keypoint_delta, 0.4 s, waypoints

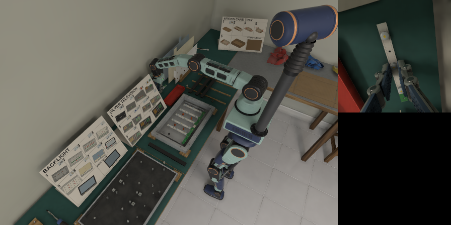R -74 1214 1273, 7 99 12, -85 0 53, 15. Base. Camera 1226, 0 76 65, 100 0 0

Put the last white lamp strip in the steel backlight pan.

R496355512442502500477496495 B500500500
